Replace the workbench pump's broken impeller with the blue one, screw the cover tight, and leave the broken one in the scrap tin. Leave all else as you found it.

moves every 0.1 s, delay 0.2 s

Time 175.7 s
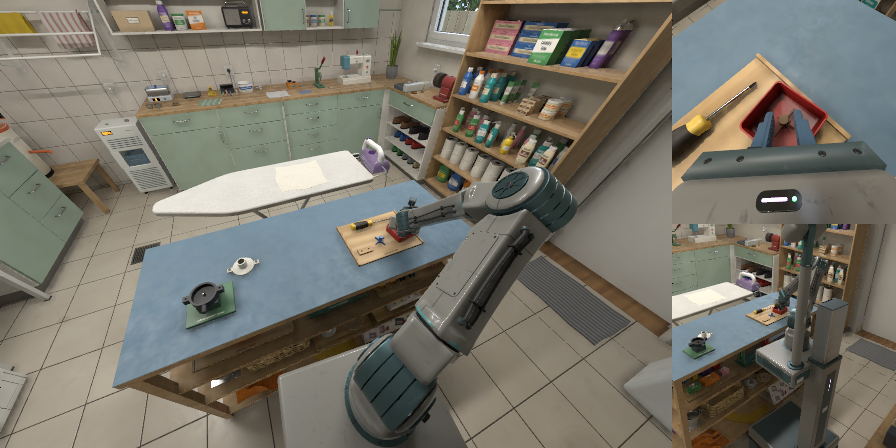C544 R571667416520576562595499470028e583559324 E482544

R494484496499503500500
R486482491499506501500
R477484485499509501508e482483496
R469490478499512500500e480487501
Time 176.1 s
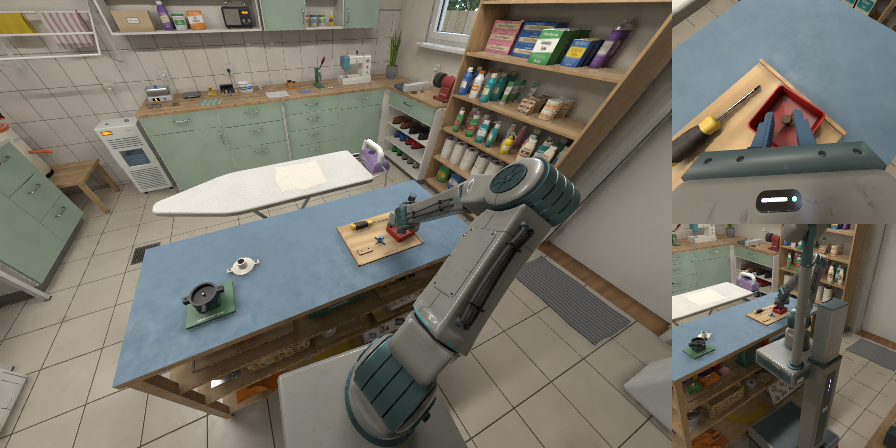C544 R568661414523576561594500465028e578553322 E482544

R464495474499515500500e477489507
R462497474499516500500e476492511
R464499475499515500500
R471500480499512500500
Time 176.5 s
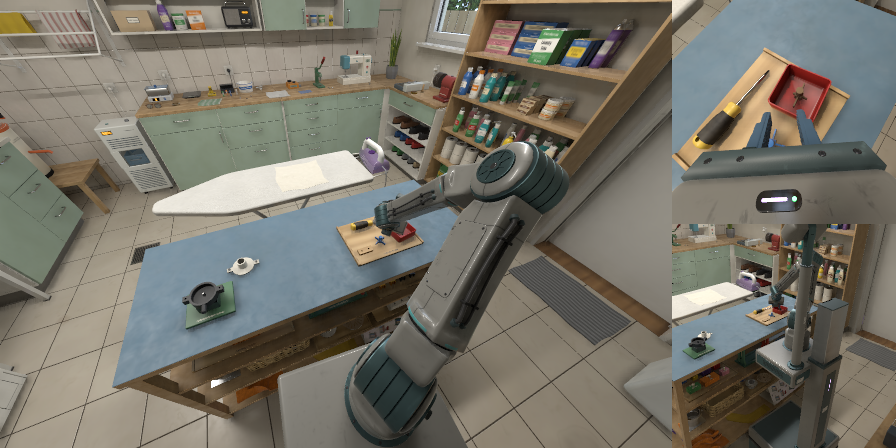C544 R554658404534577554585500447036e569548324 E482544

R479499486499508500500
R489499492500504500500
R496500497500502500500
hold
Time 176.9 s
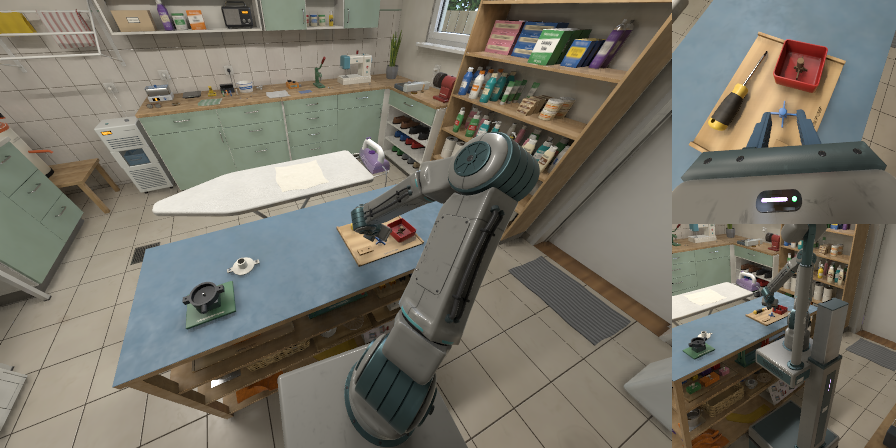C544 R545657397541577549578500437036e562547327 E482544

hold
hold
R502503502
R503506505
R505511508
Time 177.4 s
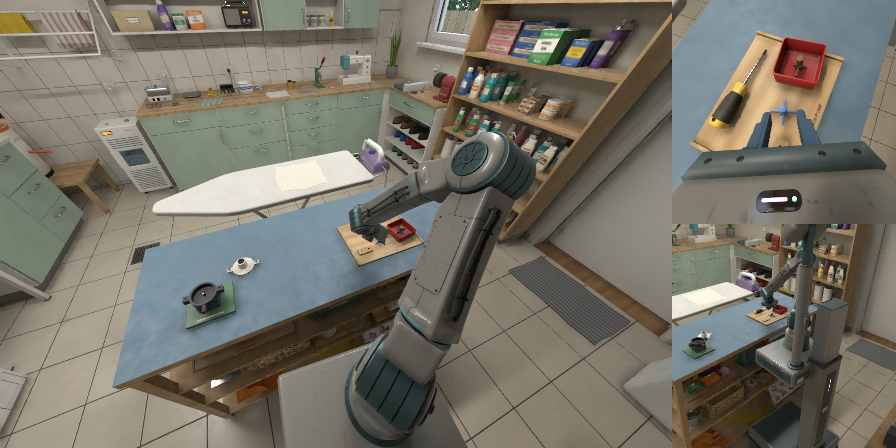C544 R545657397541577549577500436036e562547328 E482544

R507515510500500499500
R508518510e509518513
R507517509e509517512
R505512506
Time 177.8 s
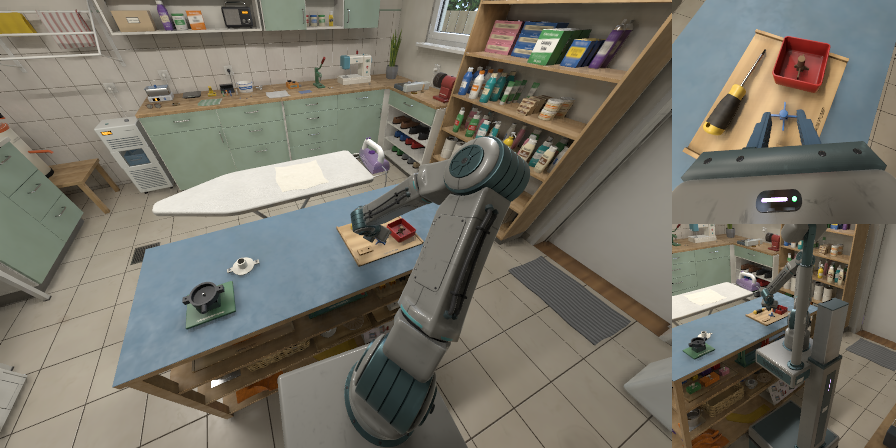C544 R547663401541577549577499436036e564553333 E482544

R502507503
R500504501
hold
R500500500
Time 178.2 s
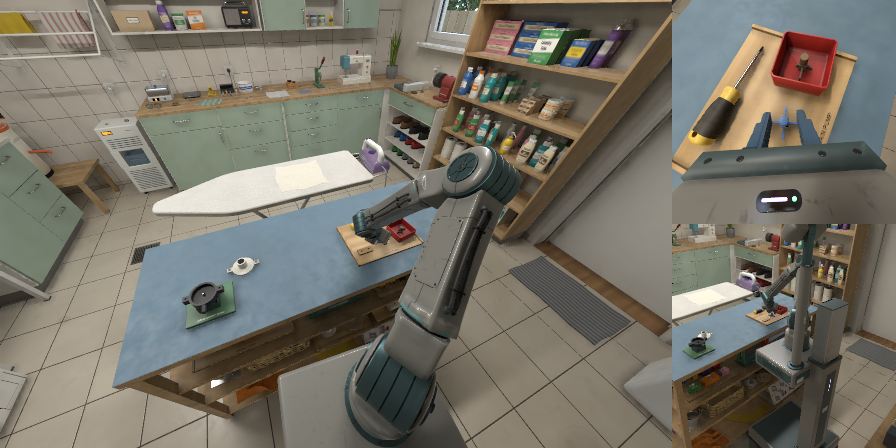C544 R549668403542577549577499436036e566556335 E482544

R500500500500500500464
hold
hold
hold
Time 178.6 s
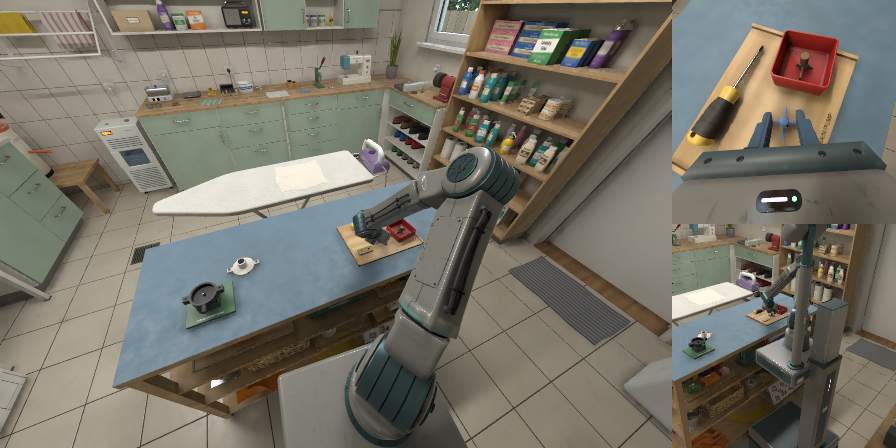C544 R549668403542577549577499436013e566556336 E482544

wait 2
R500496500
R500491500
R497483500500499500500
R493478500
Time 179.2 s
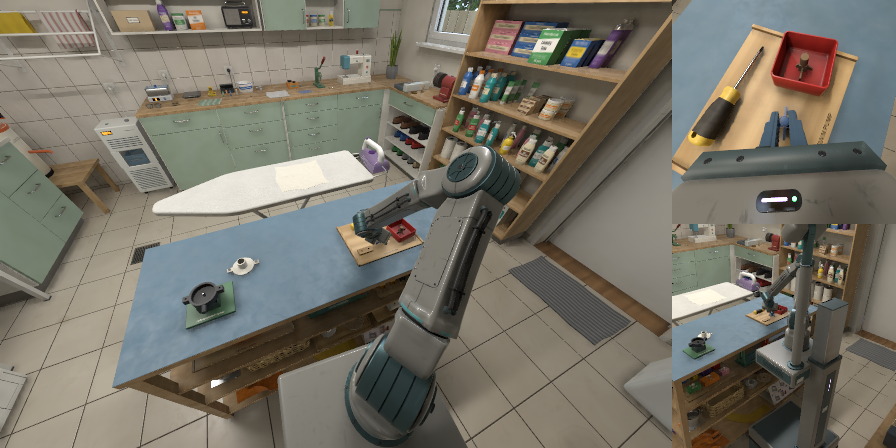C544 R549666403542577549577499436013e565555334 E482544

R484476501499497500500
R473478502499494501500e490488492
R460482503498492501500e488492498
R451486503498490501500e483495504
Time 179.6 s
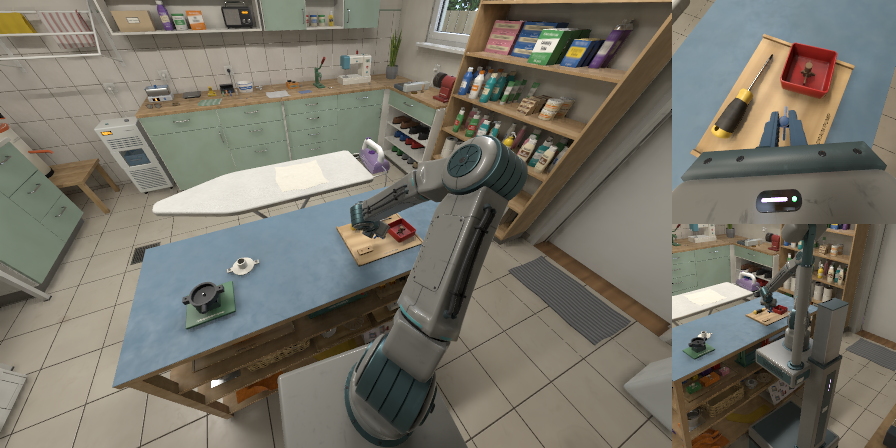C544 R542657404539577550580499440013e561548330 E482544

R445488504498489501500e481497506
R444488503497488501500e482499507
R444489501497488501500e482500508
R445491499498488501500e482501509
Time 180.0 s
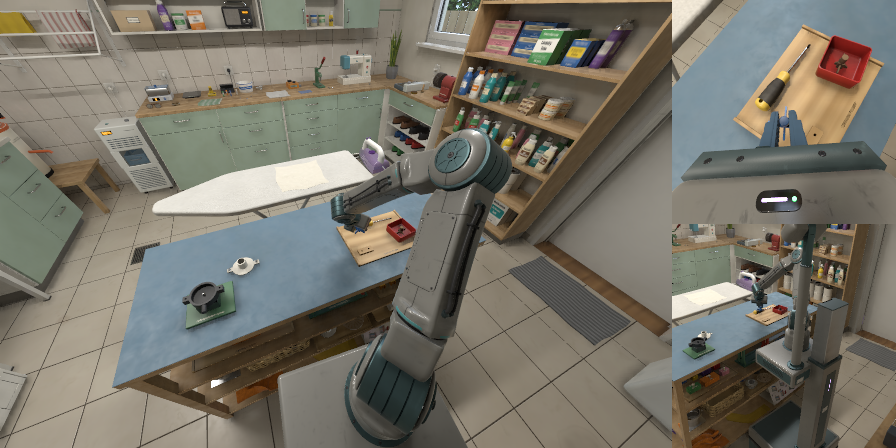C544 R520651405530580553588498453013e554547332 E482544

R446495495499489501500e481502510
R446497491499489501500e481503510
R446499488499488501500e480504510
R445499486499488501500e479505510
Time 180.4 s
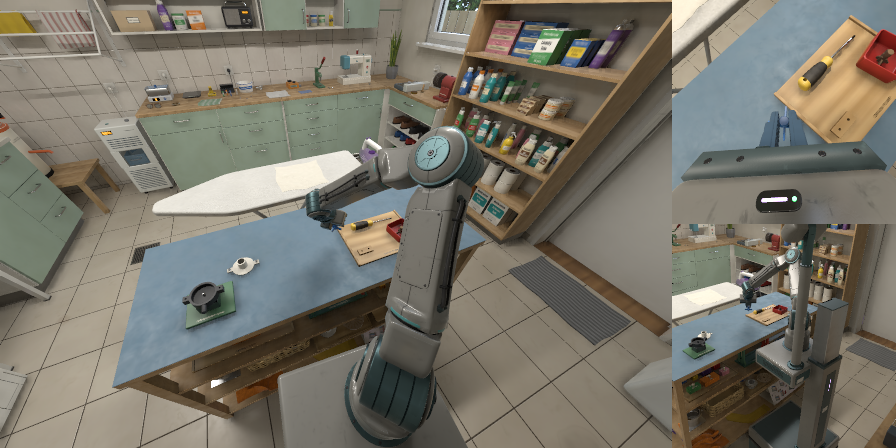C544 R496648403520581555595498469013e545548337 E482544

R445500485499488501500e477506510
R445500484499488501500e476507510
R446500481499488501500e476506509
R448500478500488501500e475505507
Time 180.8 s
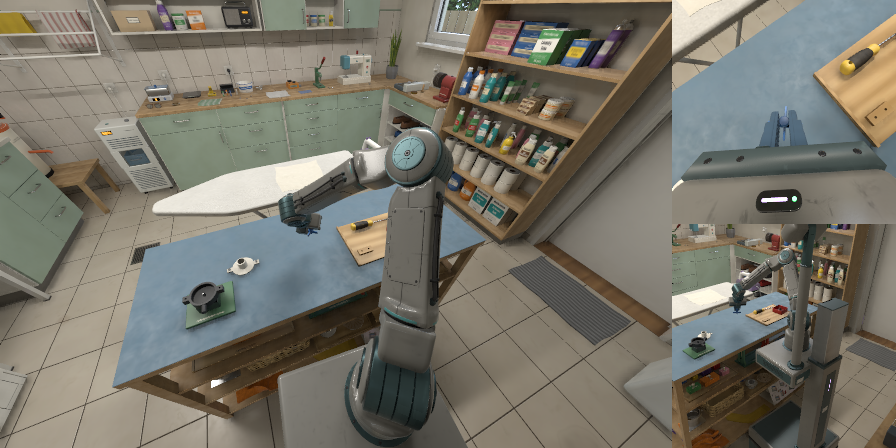C544 R473648397509582556599498486013e535550341 E482544

R451500475501489501500e475505505
R453500473501489501500e475504504
R453500471500489501500e474504503
R453500469500488501500e472505502
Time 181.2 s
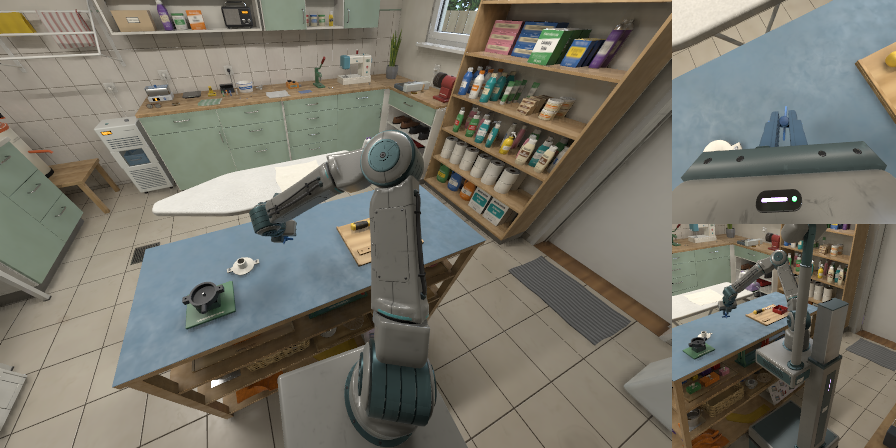C544 R451648387499582557600499503013e524552343 E482544

R453500468501488501500e472506501
R455499467501489501500e471506500
R457499464502489501500e471505498
R460499461502488501500e471504496
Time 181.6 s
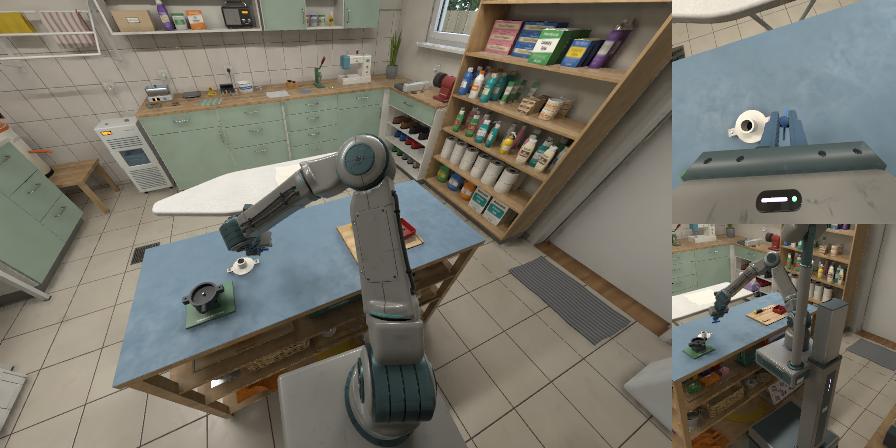C544 R431648374488581557598500520013e512554344 E482544

R463499459502489500500e471503495
R465499459502489500500e471503493
R465499458502489501500e471504492
R466499457502490501500e471505491
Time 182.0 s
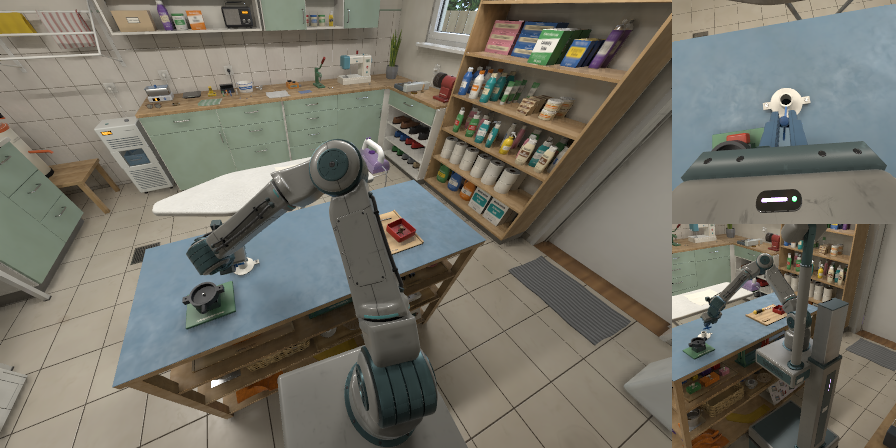C544 R414648357478579557593500536013e500556342 E482544

R470500462502491501500e472506491
R475503468502492501500e476506493
R484505479501494500500
R491505488
